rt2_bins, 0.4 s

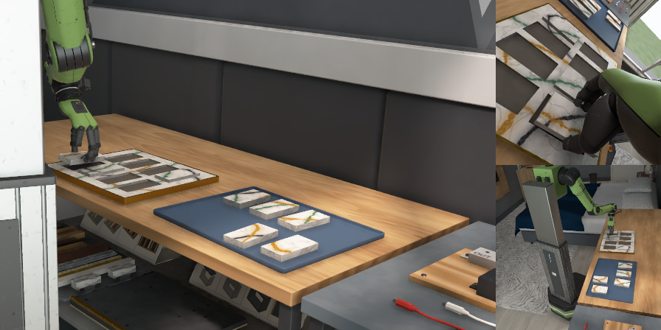R 392 -316 49, 6 8 -100, -94 -34 -8, 49, tips 15 13 125, 23 77 125, 6 77 125, -10 43 56. Base. Camera -1356 114 518, 85 -45 -26, -45 -89 5

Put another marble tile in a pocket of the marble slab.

0 129 128 128 129 128 128 162 128 128 128 128 128 128 128 128 128 128 128 128 128 128 128
